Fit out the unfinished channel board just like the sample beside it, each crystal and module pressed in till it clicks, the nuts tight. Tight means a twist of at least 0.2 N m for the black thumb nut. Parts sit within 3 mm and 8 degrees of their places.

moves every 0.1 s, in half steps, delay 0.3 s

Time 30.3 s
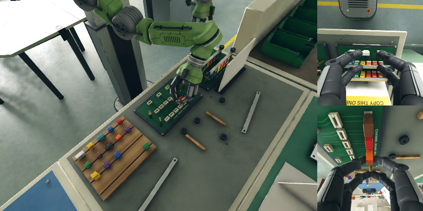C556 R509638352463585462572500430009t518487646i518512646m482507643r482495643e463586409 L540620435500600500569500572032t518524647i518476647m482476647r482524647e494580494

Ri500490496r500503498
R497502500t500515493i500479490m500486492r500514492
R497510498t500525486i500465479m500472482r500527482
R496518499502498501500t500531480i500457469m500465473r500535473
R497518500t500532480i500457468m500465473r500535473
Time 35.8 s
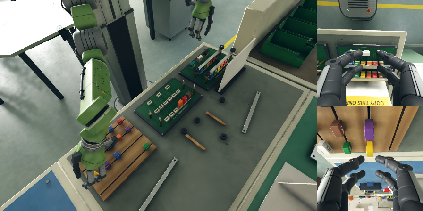C556 R431640282463585462572500430022t519481647i518519646m482519647r482481647e434586380 L539620435500600500569500572032t518524647i518476647m482476647r482524647e494580494

Rt500514494i500480492m500480491r500520491
Rt500502499i500498499m500498499r500503499
R500494503t500507498i500491497m500494498r500506498
R500482503t500511495i500485493m500490496r500510496
R502466504i500485494m500490496r500510496
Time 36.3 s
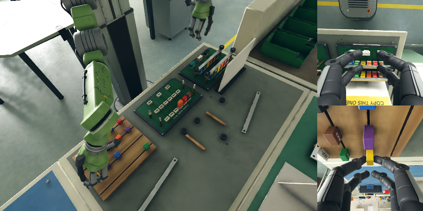C556 R431646281463585462572500430009t519488646i518513646m482506643r482494643e434587380 L539620435500600500569500572032t518524647i518476647m482476647r482524647e494580494

R515442517t500509497i500488496m500494498r500506498
R531426532t500506498i500491497m500497499r500503499
R558432553t500504499i500494498m500499500r500501500
R578450572t500503499i500495499m500501501r500499501
R591472584t500502499i500496499m500502501r500498501
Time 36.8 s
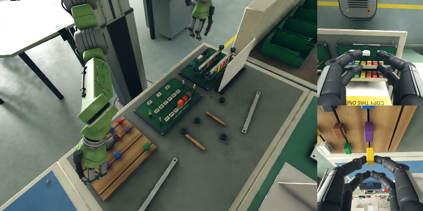C556 R433637283463585462572500431009t519488646i518514646m482506644r482494644e434587381 L539620435500600500569500572032t518524647i518476647m482476647r482524647e494580494

R596482588i500497499m500502501r500497501
R598490589i500497499m500502501
R598490589t500502500i500498499m500502501
R598490589m500502500r500498500
R596490591m500502500
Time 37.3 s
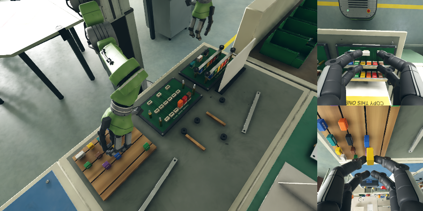C556 R452628300463584461572499431011t519487647i518514647m482508645r482492645e440589392 L540620435500600500569500572032t518524647i518476647m482476647r482524647e494580494

R598490589t500501499i500498499
R598490589
R598492589
R595500587r500499501
R585518579t500503499i500497499m500499500r500501500
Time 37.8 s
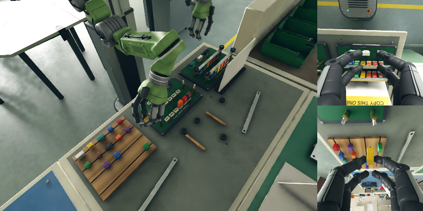C556 R480625325463584461572500431012t519487647i518515647m482511646r482490646e448589401 L539620435500600500569500572032t518524647i518476647m482476647r482524647e494580494

R574536568t500504499i500495498m500497499r500503499
R549554548
R527558527t500503499r500502499
R509548512t500502499i500497499m500501500r500499500
R502530504
